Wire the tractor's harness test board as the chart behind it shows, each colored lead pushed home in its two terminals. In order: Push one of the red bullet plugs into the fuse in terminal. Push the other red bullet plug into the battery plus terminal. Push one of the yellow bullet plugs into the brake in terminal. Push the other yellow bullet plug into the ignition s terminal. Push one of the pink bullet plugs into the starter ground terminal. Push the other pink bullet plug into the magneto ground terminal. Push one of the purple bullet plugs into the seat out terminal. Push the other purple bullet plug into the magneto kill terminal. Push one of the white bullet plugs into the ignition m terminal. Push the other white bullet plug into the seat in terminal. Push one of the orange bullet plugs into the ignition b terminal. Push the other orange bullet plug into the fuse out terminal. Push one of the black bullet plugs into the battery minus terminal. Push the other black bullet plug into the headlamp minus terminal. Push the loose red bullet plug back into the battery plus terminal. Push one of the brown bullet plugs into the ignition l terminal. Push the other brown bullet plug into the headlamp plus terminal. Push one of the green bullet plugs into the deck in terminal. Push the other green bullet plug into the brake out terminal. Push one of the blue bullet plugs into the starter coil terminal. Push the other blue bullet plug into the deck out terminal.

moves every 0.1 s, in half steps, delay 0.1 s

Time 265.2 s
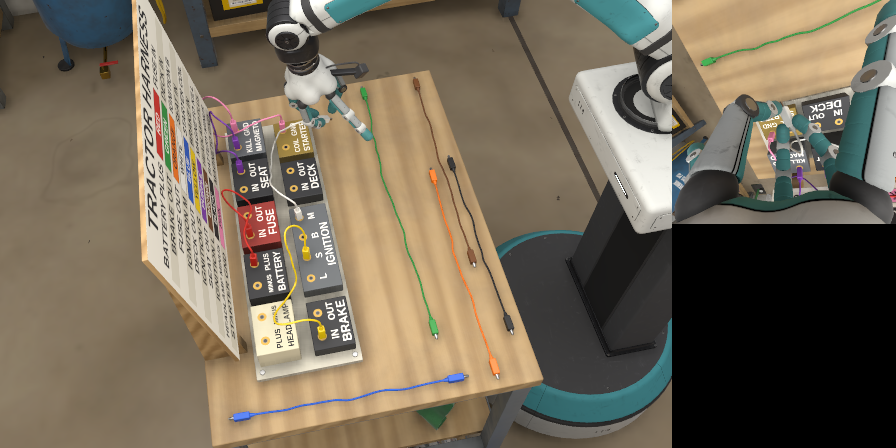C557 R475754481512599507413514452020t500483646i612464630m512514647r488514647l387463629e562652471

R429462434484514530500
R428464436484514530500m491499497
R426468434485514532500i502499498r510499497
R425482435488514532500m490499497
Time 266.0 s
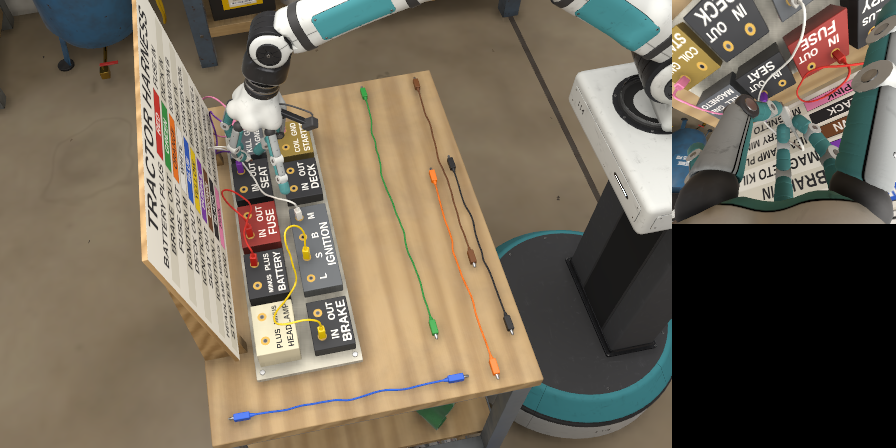C557 R444753456466593490410464474020t500483646i613463629m512514647r488514647l387463629e559655465

R496574501491514533500m489498496
R502550503495512528500
R504530502497508521500
R504514502498504511500m488498496r511499496
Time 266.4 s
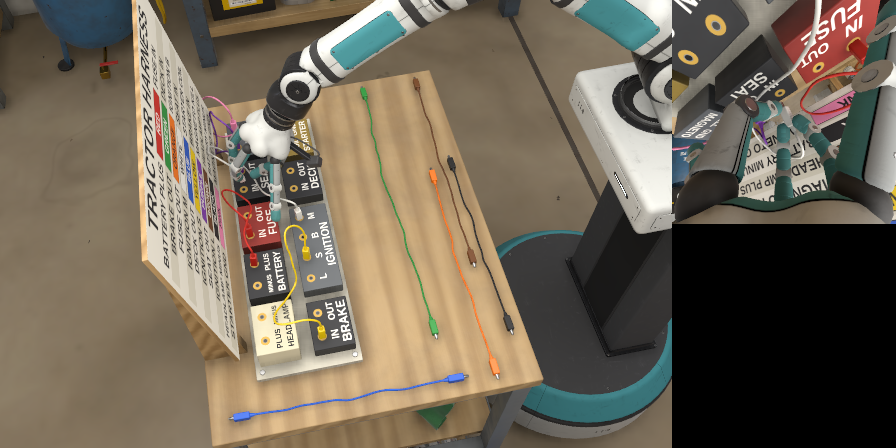C557 R442765456447584490418446483020t500483646i613463629m512514647r489514647l387463629e559654465

R504506502499502506500
Rr512499496
hold
Rm487498495
hold
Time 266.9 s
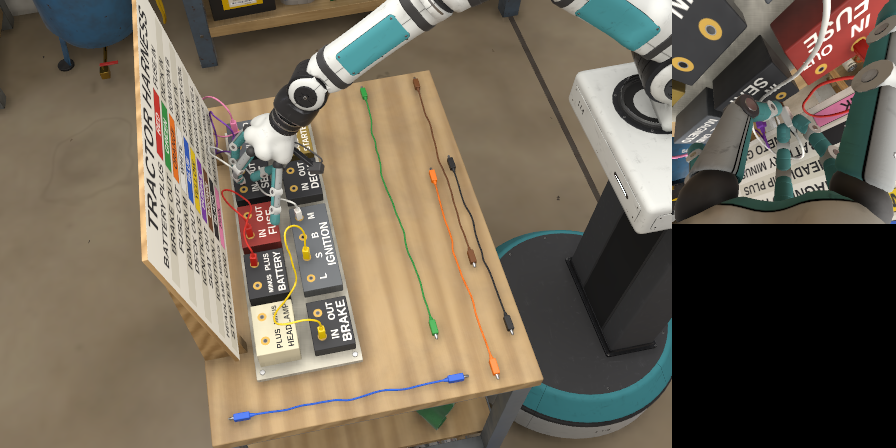C557 R442766456445583490419444484020t500483646i613463629m512514647r489514647l387463629e560654465

hold
R497504499
R489512495
R489514495m486498495r513499496
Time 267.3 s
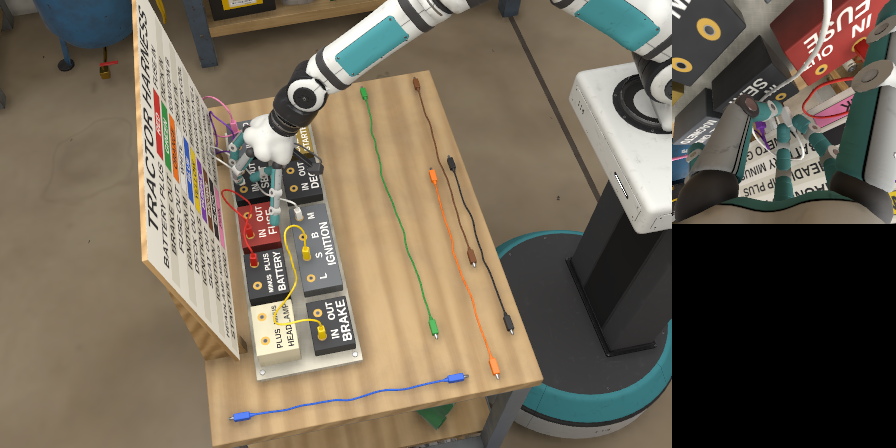C557 R441767455445583490419444484020t500483646i613463629m512514647r489514647l387463629e558656465

R497510499
R503504501m486498494
R504506502r513499495
R504506502
